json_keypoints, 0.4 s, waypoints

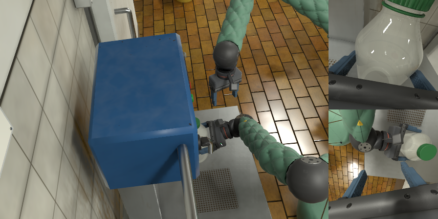R 704 -68 280, 0 0 -100, 94 35 0, 78. L 829 -29 93, 94 -5 -34, -5 -100 0, 110. Camera 910 883 1263, 2 -69 -73, -99 8 -10
{"right": {"points": [703.6, -67.3, 399.8, 657.8, -85.0, 279.8, 749.6, -50.7, 279.8]}, "left": {"points": [716.8, -22.9, 134.0, 826.3, -93.4, 93.2, 832.6, 36.4, 93.0]}}

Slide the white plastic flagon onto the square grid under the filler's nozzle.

{"right": {"points": [703.8, -67.3, 399.6, 658.0, -85.1, 279.7, 749.8, -50.7, 279.6]}, "left": {"points": [719.0, -23.0, 133.8, 828.9, -84.1, 93.1, 834.4, 26.8, 92.9]}}
